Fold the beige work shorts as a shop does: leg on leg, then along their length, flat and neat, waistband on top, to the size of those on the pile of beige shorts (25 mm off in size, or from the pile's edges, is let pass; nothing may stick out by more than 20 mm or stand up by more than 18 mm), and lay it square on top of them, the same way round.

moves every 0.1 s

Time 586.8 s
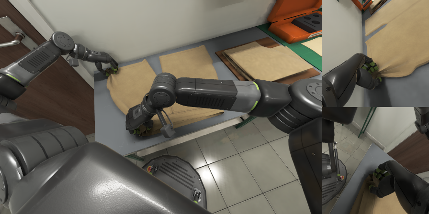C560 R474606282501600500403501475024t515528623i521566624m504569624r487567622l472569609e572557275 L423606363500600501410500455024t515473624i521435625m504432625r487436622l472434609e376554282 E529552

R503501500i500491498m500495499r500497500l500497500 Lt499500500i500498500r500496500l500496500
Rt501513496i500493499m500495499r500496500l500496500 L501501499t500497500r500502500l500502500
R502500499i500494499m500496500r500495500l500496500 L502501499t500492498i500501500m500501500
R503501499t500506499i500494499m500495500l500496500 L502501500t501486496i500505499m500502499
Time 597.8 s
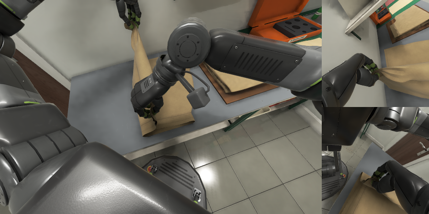C560 R486578286501600500403501475000t516541622i521557626m504556625r487551622l472552609e581541272 L465558376499600500418500443002t516458622i521441625m504441624r487445622l473444609e396524306 E529552

R483499494 L483498493 B511488500
R483499494 L483498494 B511489500
R484499495e486495505 L484498495 B511489500
R485499495 L485499495 B510489500
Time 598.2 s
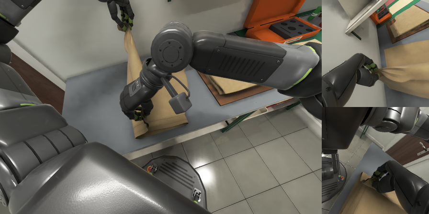C560 R479578284501600500403501475000t516541622i521557626m504556625r487551622l472552609e576540274 L459558374500600500418500443002t516458622i521441625m504441624r487445622l473444609e392527303 E529552

R486498494 L486498494 B510490500
R486498494 L487497494 B509490500
R487499495 L487498495 B509491500
R488499495 L488498495 B508491500
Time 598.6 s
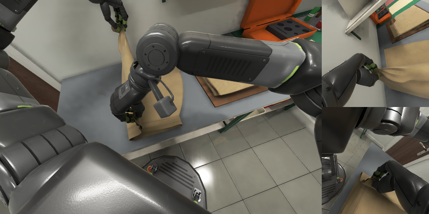C560 R473578282501600500403501475000t516541622i521557626m504556625r487551622l472552609e571539276 L453558372499600500418500443002t516458622i521441625m504441624r487445622l473444609e389530300 E529552

R489499496 L489498496 B508492500
R490499496 L490499496 B507492499
R491499496 L491498496 B506493499
R492499496 L492498496 B506494500
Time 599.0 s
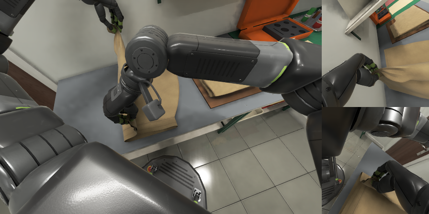C560 R469578281500600500403500475000t516541622i521557626m504556625r487551622l472552609e567538276 L449558371499600500418500443002t516458622i521441625m504441624r487445622l473444609e387532298 E529552

R492499496 L492498496 B505495500
R494499497 L494499498 B504496500
R495499497 L495498497 B503497500
R496499497 L496498497 B503497500
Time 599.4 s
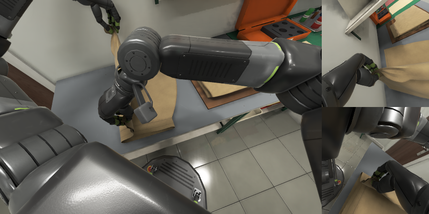C560 R466578280501600500403500475000t516541622i521557626m504556625r487551622l472552609e565538277 L446558371499600500418500443002t516458622i521441625m504441624r487445622l473444609e386534297 E529552

R498499498 L497498498 B502498500
hold
hold
hold
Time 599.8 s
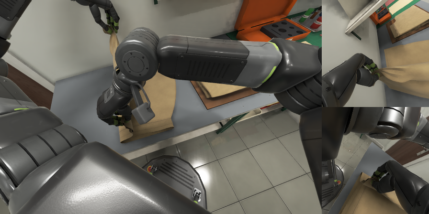C560 R465578280500600500403500475000t516541622i521557626m504556625r487551622l472552609e564538277 L445558370499600500418500443002t516458622i521441625m504441624r487445622l473444609e385534297 E529552

hold
hold
hold
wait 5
Le500506503
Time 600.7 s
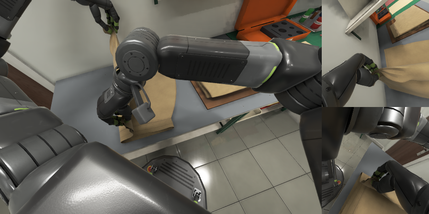C560 R466578280500600500403500475000t516541622i521557626m504556625r487551622l472552609e564538277 L445558370499600500418499443002t516458622i521441625m504441624r487445622l473444609e386534297 E529552

hold
Le500509504
hold
Le500507503
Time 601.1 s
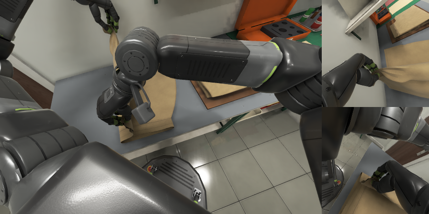C560 R465578280500600500403500475000t516541622i521557626m504556625r487551622l472552609e564538277 L445557370499600500418499443002t516458622i521441625m504441624r487445622l473444609e386537298 E529552

hold
Re498501500 Le501507502
hold
Re497500500 Le501507502
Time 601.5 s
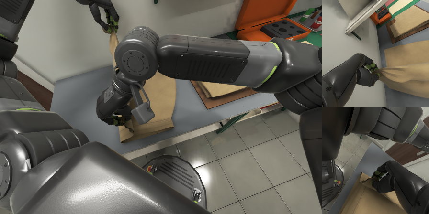C560 R465578280500600500403500475000t516541622i521557626m504556625r487551622l472552609e564538277 L445558370499600500418499443002t516458622i521441625m504441624r487445622l473444609e386539299 E529552

hold
hold
hold
hold
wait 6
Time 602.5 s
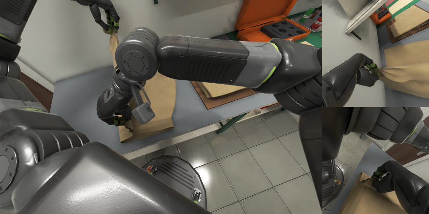C560 R465578280501600500403500475000t516541622i521557626m504556625r487551622l472552609e564538277 L445558370499600500418500443002t516458622i521441625m504441624r487445622l473444609e387540299 E529552

hold
R503500499e502495499 L504500500
R505500500e503493499 L508502501
R507501501e505491498 L512504501
R507501501e505493498 L513504502500499500500
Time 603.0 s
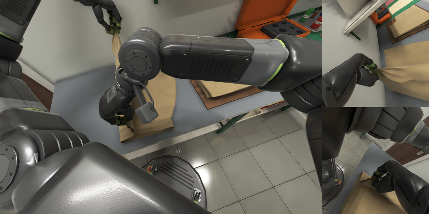C560 R467578281500600500403500475000t516541622i521557626m504556625r487551622l472552609e566536277 L448559371499600500418499443002t516458622i521441625m504441624r487445622l473444609e387540300 E529552

R507501500e504494498 L513504502
R508502500e505495498 L514506502
R509503501e506494498 L515507503e504495503
R509503501e506495498 L516507503e504493504
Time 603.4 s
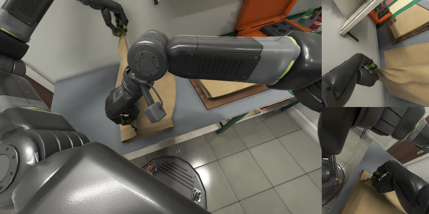C560 R470580282501600500403501475000t516541622i521557626m504556625r487551622l472552609e569534276 L453562373499600500418499442002t516458622i521441625m504441624r487445622l473444609e389539303 E529552

R509503501e506498498 L516507503501499499500e504493504
R509503501 L516508503e506495504
R509504501 L516509503500499500500e507495505
R509505501e502502500 L517510503500499500500e507493506
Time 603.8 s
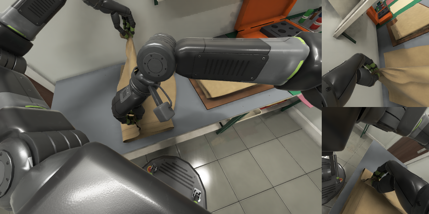C560 R474582283500600500403500475000t516541622i521557626m504556625r487551622l472552609e572534275 L460566375500600500419500441002t516458622i521441625m504441624r487445622l473444609e391537305 E529552

R510505502e507506499 L517511503e507492505
R510505501e507508499 L517511503501499500500e507493506
R509504501e507507499 L517511503e507492507
R509506500500499500500e506505499 L517512503500499500500e509493507
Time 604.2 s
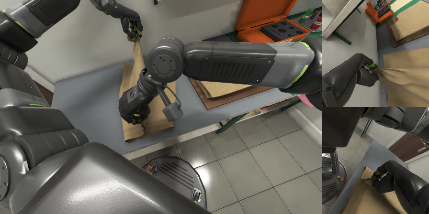C560 R477584283500600500403500475000t516541622i521557626m504556625r487551622l472552609e575536274 L466571376500600500420500440002t515458622i521441625m504441624r487445622l473444609e394533307 E529552

R509506501 L517513503500498499500e509494507
R509506501 L517513503e509495507
R509507501 L516514503e510493507
R508508500 L515515503500499500500
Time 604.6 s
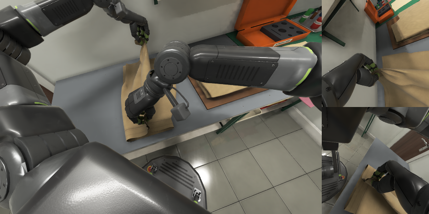C560 R480587284500600500403500474000t516541622i521557626m504556625r487551622l472552609e578537273 L473577378500600500421500439002t515458622i521441625m504441624r487445622l473444609e398530310 E529552

R508508501e506511499 L515514503
R507508501e506514499 L514515502
R507508501 L514514502501499500500
R507506500 L513513501e512493507
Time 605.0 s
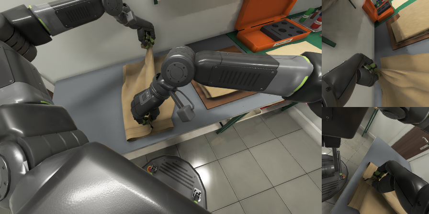C560 R483591285500600500403500474000t516541622i521557626m504556625r487551622l472552609e580542273 L478583380500600500421500438002t515458622i521441625m504441624r487445622l473444609e402530313 E529552

R506507500 L512514500501498500500
R506507500 L511513501
R505507500 L510513501500498500500
R505506500 L509512501
